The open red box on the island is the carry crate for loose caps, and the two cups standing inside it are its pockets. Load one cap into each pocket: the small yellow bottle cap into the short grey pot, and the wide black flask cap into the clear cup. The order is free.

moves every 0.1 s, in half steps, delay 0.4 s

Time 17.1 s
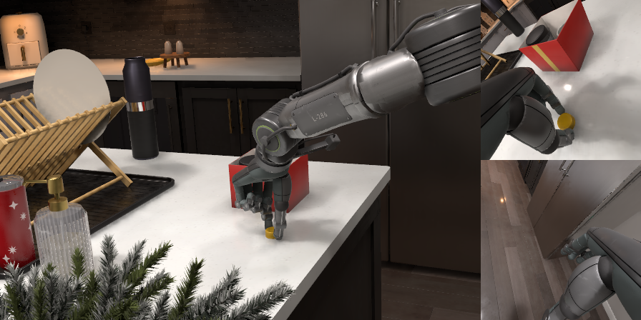C517 R788576704500600500466500594114t518487647i525624648m505625649r485625645l467623622e839563618 L509617530500600500534500406015t518467649i518421650m508448588r488452579l474454571e567530447

Li501511497m500500496r500500497l501499497
Lm500500496r500500497
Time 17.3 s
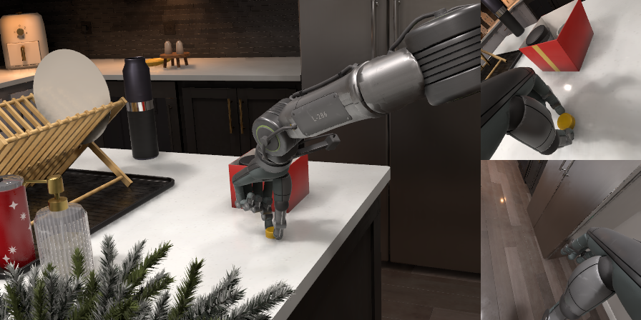C517 R788576704500600500466500594114t518487647i525624648m505625649r485625645l467623622e839563618 L509617530500600500534500406014t518467648i518422649m508448587r488452578l475454570e567530447

Lt501489498m500500496r500499497l500500497
hold
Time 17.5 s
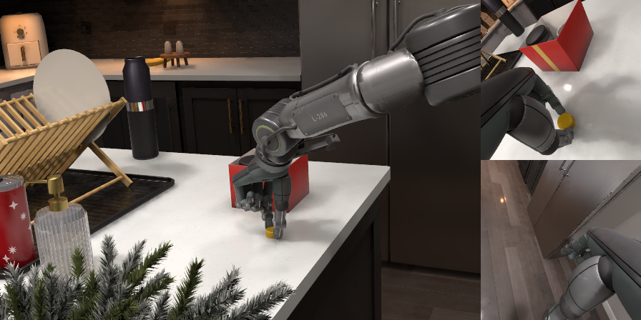C517 R788576704500600500466500594114t518487647i525624648m505625649r485625645l467623622e839563618 L509617530500600500534500406013t518466648i518422649m508448585r488452575l475453568e567530447

Lm500500496r500499497l500500497
L504490499
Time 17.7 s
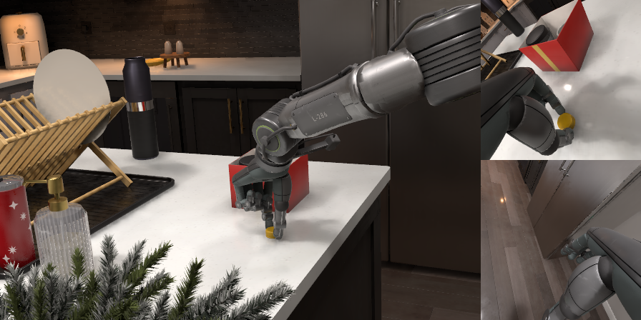C517 R788576704500600500466500594114t518487647i525624648m505625649r485625645l467623622e839563618 L509617530500600500534500406014t518467648i518423649m508448582r488452573l475452566e567530447

L504478499m500499497r500499497l500499498
L505458505
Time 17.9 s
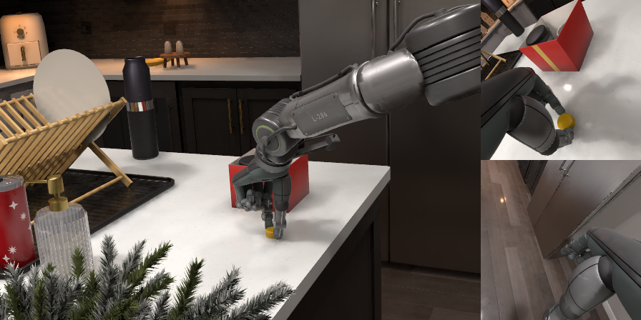C517 R788576704500600500466500594114t518487647i525624648m505625649r485625645l467623622e839563618 L509617530500600500534500406014t518467648i518423649m508448579r488452571l475452564e567530447

L504440512
L506424525m500499499r499498499l500499499
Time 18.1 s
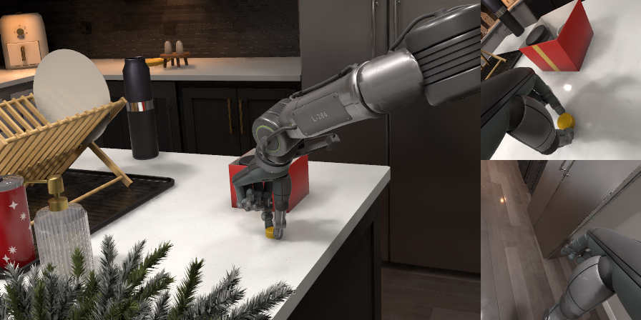C517 R788576704500600500466500594114t518487647i525624648m505625649r485625645l467623622e839563618 L509617530500600500534500406014t518467648i518423649m508448577r488451570l475452563e567530447

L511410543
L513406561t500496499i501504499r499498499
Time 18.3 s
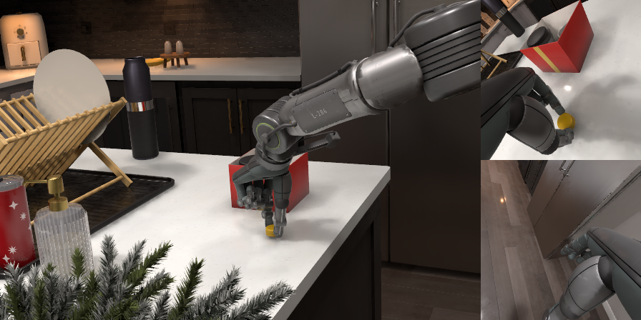C517 R788576704500600500466500594114t518487647i525624648m505625649r485625645l467623622e839563618 L509615530500600500534500406014t518467648i518423649m508447576r489451568l474451562e567529447

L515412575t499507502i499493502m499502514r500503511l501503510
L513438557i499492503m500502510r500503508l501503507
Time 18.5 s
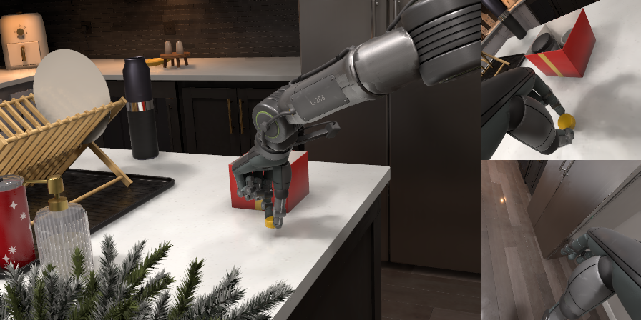C517 R788576704500600500466500594114t518487647i525624648m505625649r485625645l467623622e839563618 L509610532500600500534500406006t519461647i519428648m508447575r489450568l474451561e566524447

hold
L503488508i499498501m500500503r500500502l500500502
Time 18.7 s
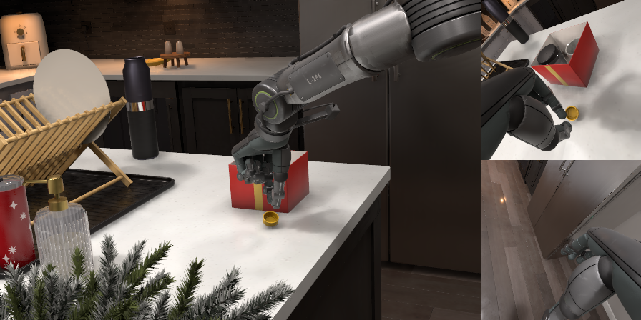C517 R788576704500600500466500594114t518487647i525624648m505625649r485625645l467623622e839563618 L510603536500600500534500406000t519456646i519433647m508446574r488449567l474450561e564517449

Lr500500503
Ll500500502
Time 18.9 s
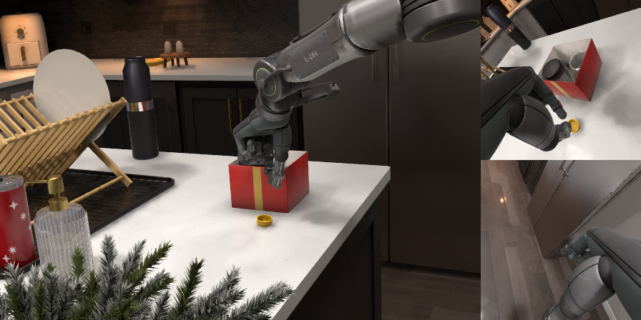C517 R788576704500600500466500594114t518487647i525624648m505625649r485625645l467623622e839563618 L511595542500600500534500406002t519459647i519429648m508449581r488451572l474453566e563511452

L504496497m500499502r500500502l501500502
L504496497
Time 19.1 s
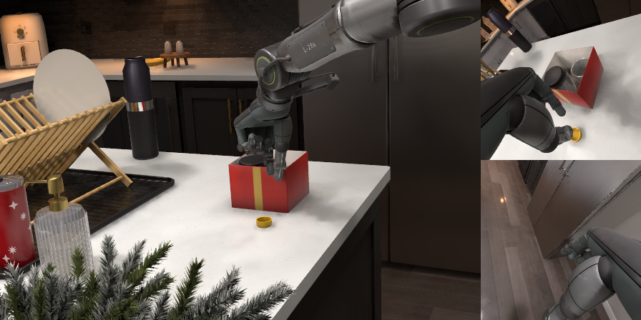C517 R788576704500600500466500594114t518487647i525624648m505625649r485625645l467623622e839563618 L511593544500600500534500406009t518463648i519425649m508449584r488452575l474453568e562510453

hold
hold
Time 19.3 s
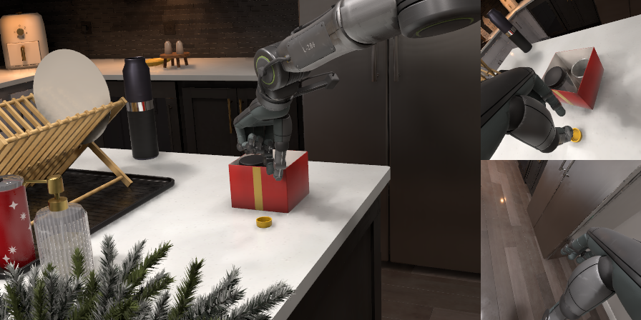C517 R788576704500600500466500594114t518487647i525624648m505625649r485625645l467623622e839563618 L511593545500600500534500406009t518463648i518425650m508449587r488452577l474453569e562510453

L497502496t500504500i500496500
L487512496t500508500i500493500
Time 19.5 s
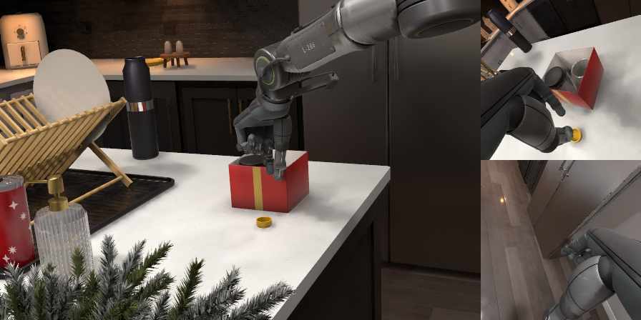C517 R788576704500600500466500594114t518487647i525624648m505625649r485625645l467623622e839563618 L511593545500600500534500406009t518464648i518425650m508448588r488452578l475453571e562510453

L479528495t500510500i500490500
L475544494t500511500i500489500
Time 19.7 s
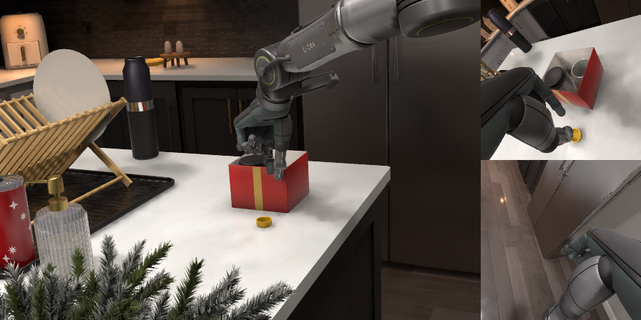C517 R788576704500600500466500594114t518487647i525624648m505625649r485625645l467623622e839563618 L511593545500600500534500406009t518464648i518425650m508448588r488452579l475453571e562510453

L477554495t500509500i500491500
L483556496
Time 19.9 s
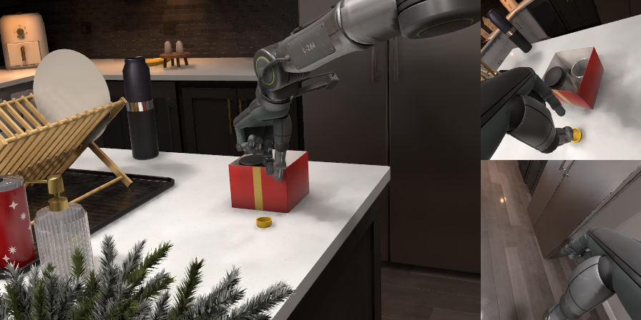C517 R788576704500600500466500594114t518487647i525624648m505625649r485625645l467623622e839563618 L511593545500600500534500406012t518465648i518423649m508448588r488452579l475453571e562510453

L488548498
L491536497
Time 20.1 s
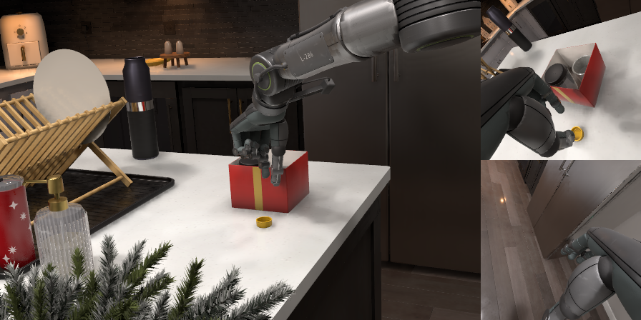C517 R788576704500600500466500594114t518487647i525624648m505625649r485625645l467623622e839563618 L509596544500600500534500406022t518472648i518417650m508448588r488452579l475453571e562515453

L495522497
hold
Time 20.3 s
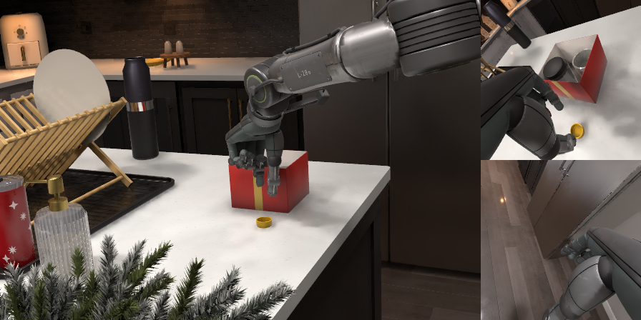C517 R788576704500600500466500594114t518487647i525624648m505625649r485625645l467623622e839563618 L506601544501600500534500406031t518478648i518411650m508448588r488452579l475453571e562523454

hold
hold
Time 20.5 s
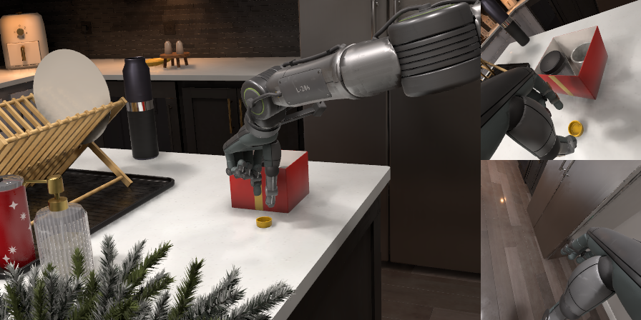C517 R788576704500600500466500594114t518487647i525624648m505625649r485625645l467623622e839563618 L505606544501600500534500406033t518479648i518410650m508448588r488452579l475453571e563529455

hold
hold
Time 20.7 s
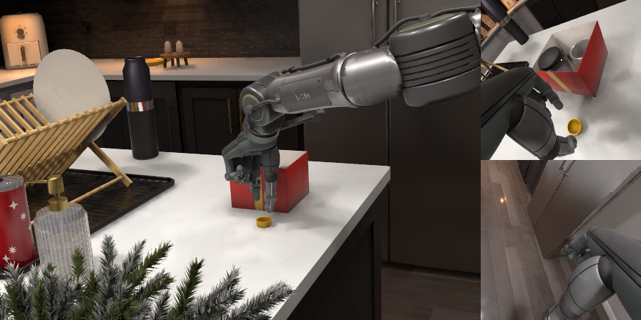C517 R788576704500600500466500594114t518487647i525624648m505625649r485625645l467623622e839563618 L504608544501600500534500406033t518479648i518410650m508448588r488452579l475453571e563532456

hold
L502496498
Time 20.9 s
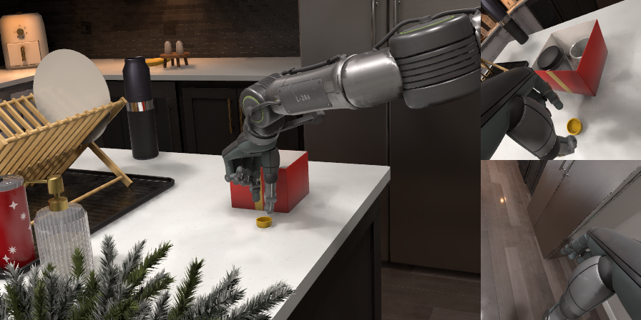C517 R788576704500600500466500594114t518487647i525624648m505625649r485625645l467623622e839563618 L504608544500600500534500406033t518479648i518410650m508448588r488452579l475453571e563533456

hold
hold
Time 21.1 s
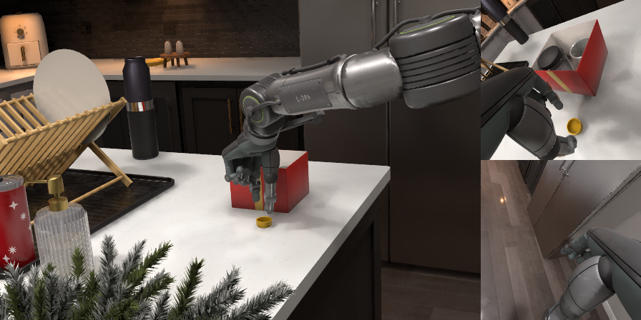C517 R788576704500600500466500594114t518487647i525624648m505625649r485625645l467623622e839563618 L504608544500600500534500406033t518479648i518410650m508448588r488452579l475453571e563533456

L502506498t500497500i500503500
L502516498t500498500i500502500
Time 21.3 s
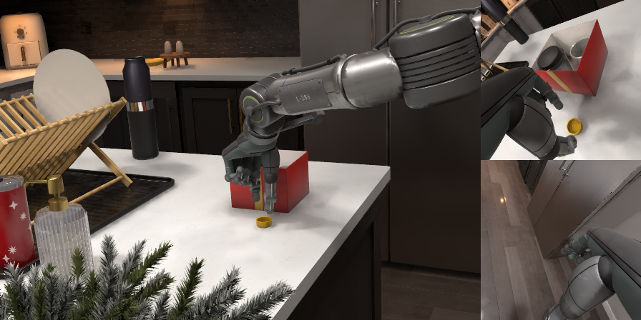C517 R788576704500600500466500594114t518487647i525624648m505625649r485625645l467623622e839563618 L504608544500600500534500406033t518479648i518410650m508448588r488452579l475453571e563533456

L504528499t500494499i500506499m500500499r500500499l500500499
L504534499t500499500i500502500m499500500r500501500l500501500
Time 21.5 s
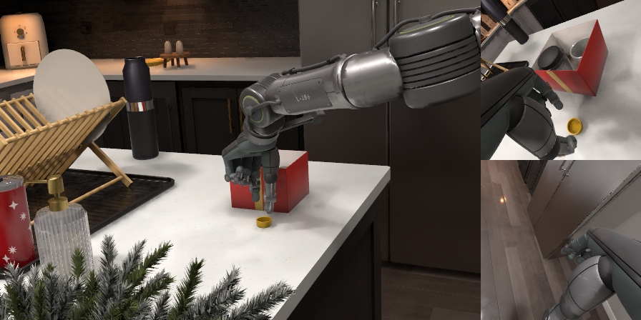C517 R788576704500600500466500594114t518487647i525624648m505625649r485625645l467623622e839563618 L504608544500600500534500406033t518479648i518410650m508448588r488452579l475453571e563533456

L504534499t500501500l500500501
L502528500500498502500t500498500i500503500m500501500r500500499l501500500
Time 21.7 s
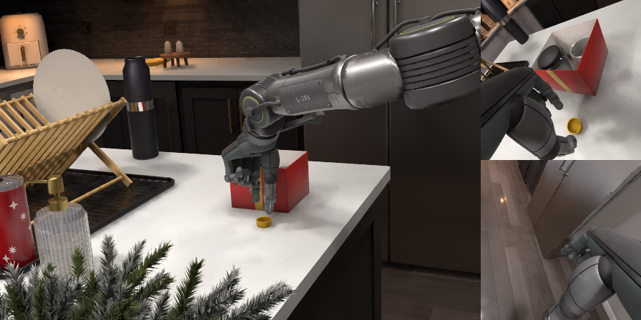C517 R788576704500600500466500594114t518487647i525624648m505625649r485625645l467623622e839563618 L504609544500600500534500406031t518478648i518411650m508448588r488452579l475453571e563533456

L502520498t500500501i500502500m500500501r500499500
L504510497t500499500
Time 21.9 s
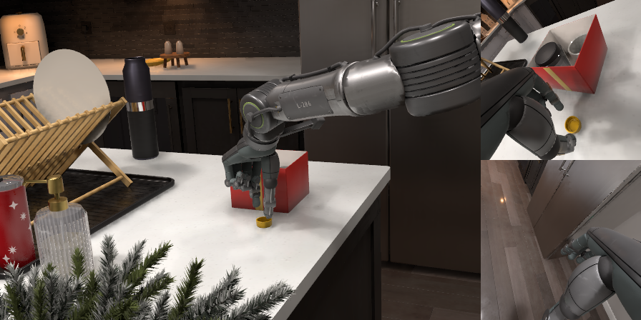C517 R788576704500600500466500594114t518487647i525624648m505625649r485625645l467623622e839563618 L504611544500600500534500406027t518475647i518414649m508448588r488452578l475453571e564536456

L504504497t500496499i500505499m500500499r500500499l500500499
Lt500498500i499500500m500499500r500500501l500500501
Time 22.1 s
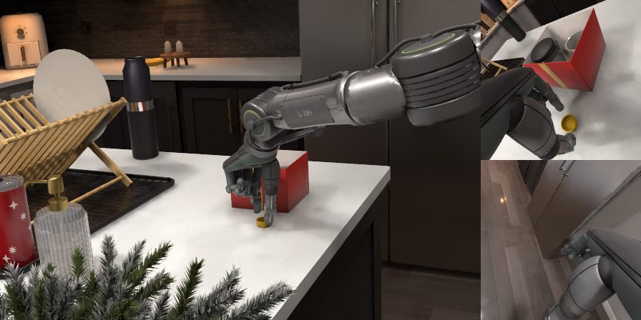C517 R788576704500600500466500594114t518487647i525624648m505625649r485625645l467623622e839563618 L504615544500600500534500406028t518476648i518413649m507448588r488453579l475454571e564539457

Lm501500500
Li499500500m500500501r500500501l500500501
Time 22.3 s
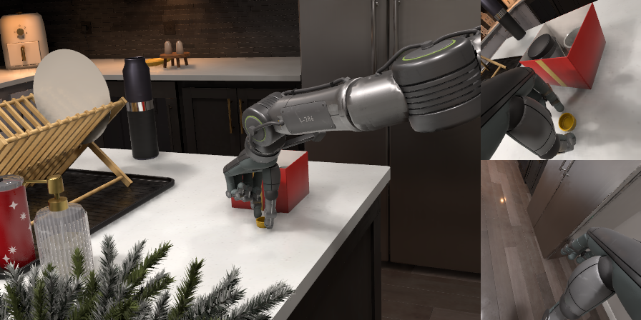C517 R788576704500600500466500594114t518487647i525624648m505625649r485625645l467623622e839563618 L504616544500600500535500406026t518475648i518415649m507448588r488452578l475454571e565541457

Lt500497500i500505500
Lt500495500
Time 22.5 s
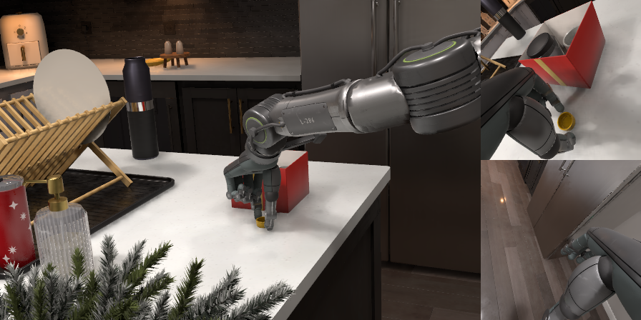C517 R788576704500600500466500594114t518487647i525624648m505625649r485625645l467623622e839563618 L504617544500600500535500406023t518473647i519417649m507448588r488452578l475454570e565542457

Lt500495500i500505500
Lt500495500i500505500
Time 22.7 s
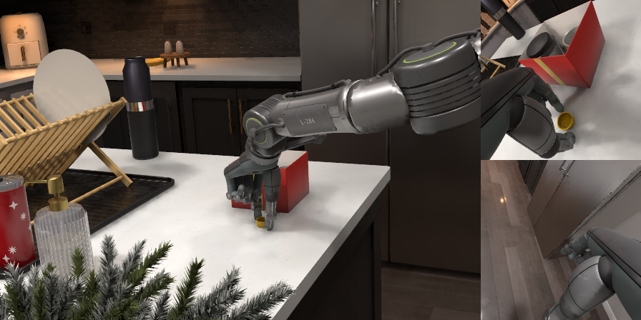C517 R788576704500600500466500594114t518487647i525624648m505625649r485625645l467623622e839563618 L504617544500600500535500406024t518473648i518415649m508448588r488452579l475454571e565542457

Lt500496500i500505500
Lt500499500i500501500
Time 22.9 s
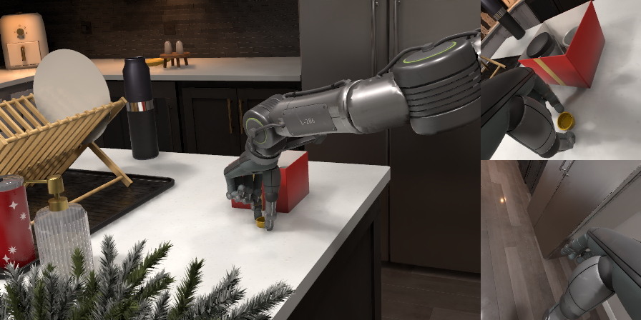C517 R788576704500600500466500594114t518487647i525624648m505625649r485625645l467623622e839563618 L504617544500600500535500406021t518472648i518418649m507448588r488452579l475454571e565542457

Lt500496499i501505499m500500499r500500499l500500499
Lt500492498i501509498m500500496r500500496l501500497
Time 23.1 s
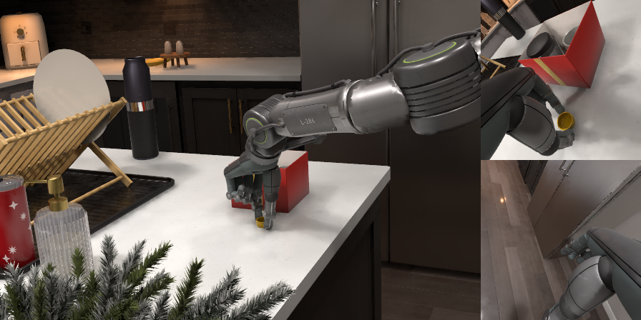C517 R788576704500600500466500594114t518487647i525624648m505625649r485625645l467623622e839563618 L504617544500600500535500406017t518469648i518421649m507448588r488452579l475454571e565542457

Lt500489497i501511497
Lt501490497m500500496r500500496l501499497
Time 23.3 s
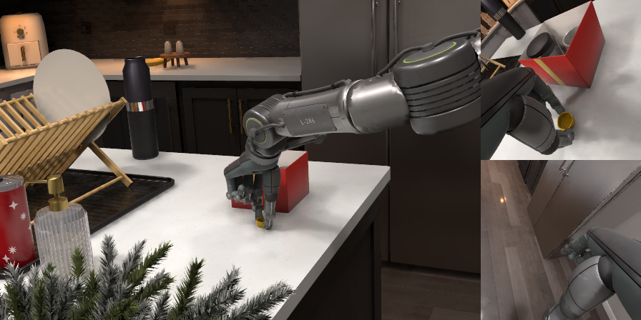C517 R788576704500600500466500594114t518487647i525624648m505625649r485625645l467623622e839563618 L504617544500600500535500406015t518468648i518422650m507448588r488452579l475454571e565542457

Lt501488497i501512497m500500496r500500497l501499497
Lm500500496r500500497l501499497
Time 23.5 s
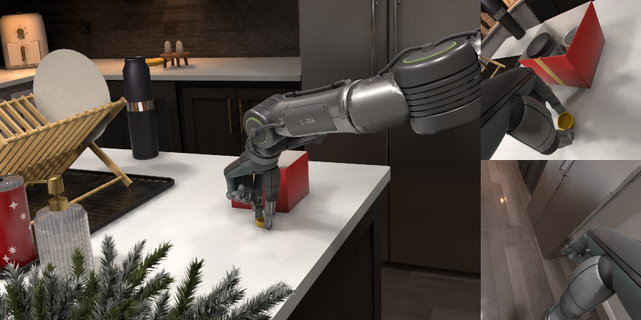C517 R788576704500600500466500594114t518487647i525624648m505625649r485625645l467623622e839563618 L504617544500600500535500406015t518468648i518422650m507448588r488452578l475454571e565542457

Li502511497m500500496r500500497l500500497
Lm500500496r500499497l500500497
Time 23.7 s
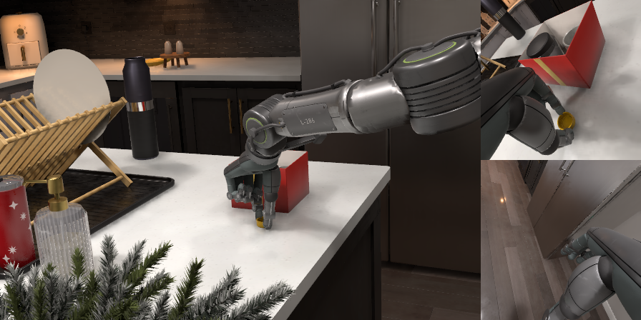C517 R788576704500600500466500594114t518487647i525624648m505625649r485625645l467623622e839563618 L504617544500600500535500406014t518467648i518423649m508448585r488452575l475454569e565542457

hold
Lm500500497r500499497l500499497
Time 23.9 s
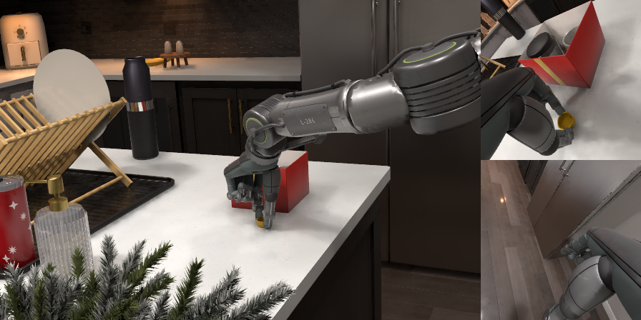C517 R788576704500600500466500594114t518487647i525624648m505625649r485625645l467623622e839563618 L504617544500600500535500406014t518467648i518423649m508448582r488452574l475453567e565542457

L502488500m500499497r500499497
L502474500
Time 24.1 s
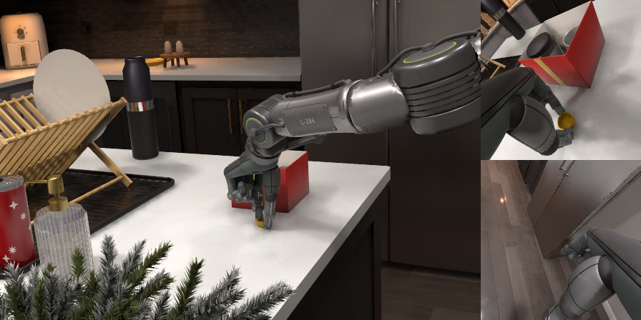C517 R788576704500600500466500594114t518487647i525624648m505625649r485625645l467623622e839563618 L504617544500600500535500406014t518467648i518423649m508448580r488452572l475453565e565542457

L502454502m500499498r499499498l500499499
L505432503
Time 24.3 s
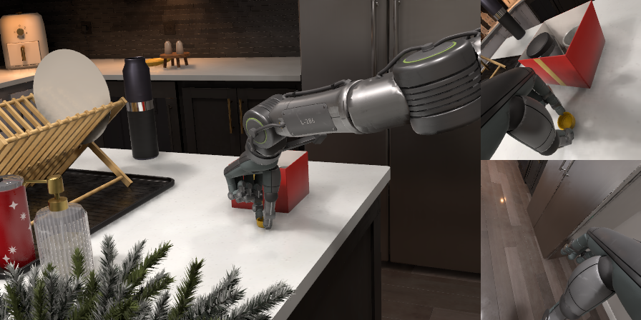C517 R788576704500600500466500594114t518487647i525624648m505625649r485625645l467623622e839563618 L504617544500600500535500406014t518467648i518423649m508448578r489452570l475453563e565542457

L508410511
L512390525r500498499l500499499
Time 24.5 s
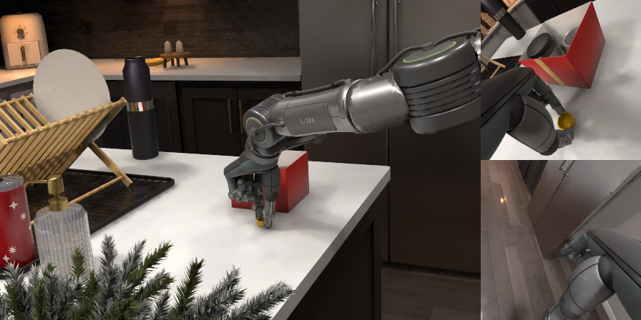C517 R788576704500600500466500594114t518487647i525624648m505625649r485625645l467623622e839563618 L504616544500600500535500406014t518467648i518423649m508447576r489451568l474452562e565542457

L516382540500502498500
L523384557
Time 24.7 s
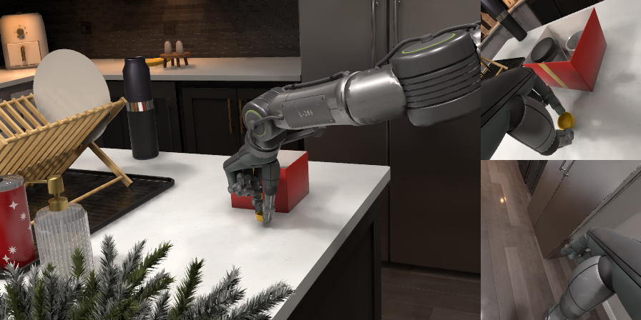C517 R788576704500600500466500594114t518487647i525624648m505625649r485625645l467623622e839563618 L504613544499600500535500406014t518467648i518423649m508447575r488451567l474451561e565539457

L528398579
L535420596
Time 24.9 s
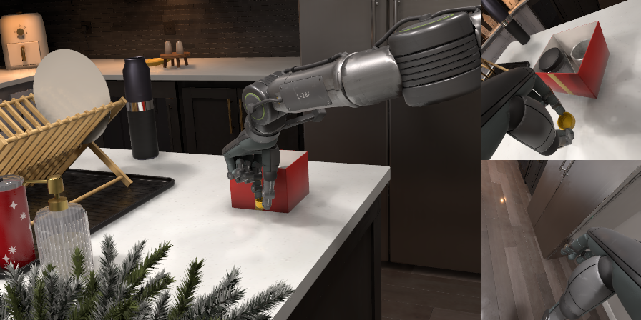C517 R788576704500600500466500594114t518487647i525624648m505625649r485625645l467623622e839563618 L505605545499600500535500406014t518467648i518423649m508447575r488450567l474451561e563532456

L538450607
L541482611
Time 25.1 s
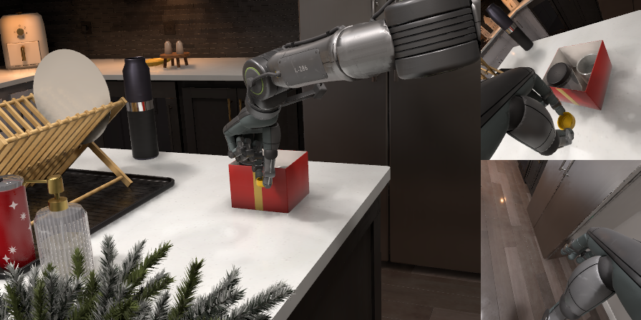C517 R788576704500600500466500594114t518487647i525624648m505625649r485625645l467623622e839563618 L506595549500600500534500406014t518467648i518423649m508447575r488449566l474450560e562524456

L538508604
L532526588
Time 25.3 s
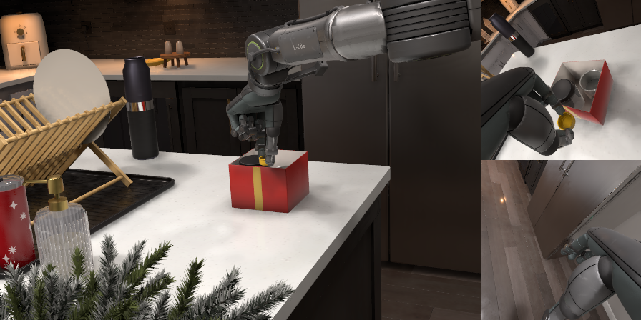C517 R788576704500600500466500594114t518487647i525624648m505625649r485625645l467623622e839563618 L508587556500600500534500406014t518467648i518423649m508447575r488449566l474450560e560519459

L524532565
L519530544
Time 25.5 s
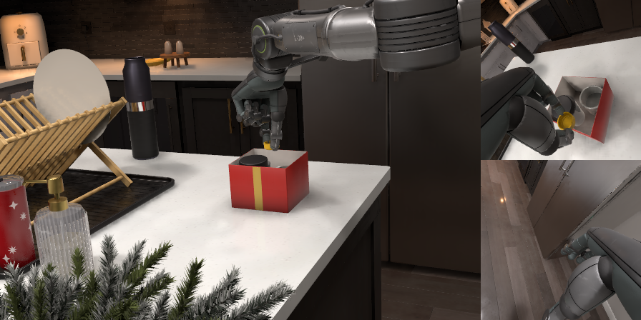C517 R788576704500600500466500594114t518487647i525624648m505625649r485625645l467623622e839563618 L511583565500600500534500406014t518467648i518423649m508447575r488449566l474450560e559523464

L514520524
L508510511
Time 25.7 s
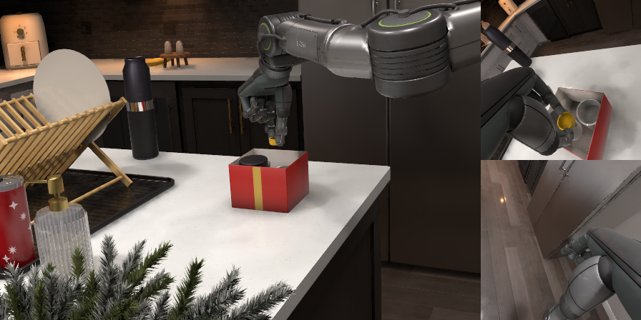C517 R788576704500600500466500594114t518487647i525624648m505625649r485625645l467623622e839563618 L514584574501600500534499406014t518467648i518423649m508447575r488449566l474450560e558532471

Lt502488498i501511497
hold
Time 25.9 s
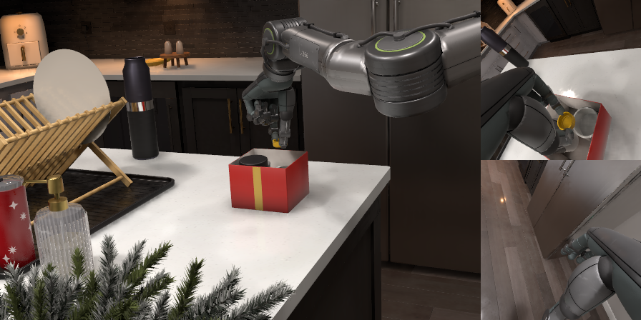C517 R788576704500600500466500594114t518487647i525624648m505625649r485625645l467623622e839563618 L516587580501600500534499406014t518467648i518423649m508447575r488449566l474450560e559539477

hold
hold
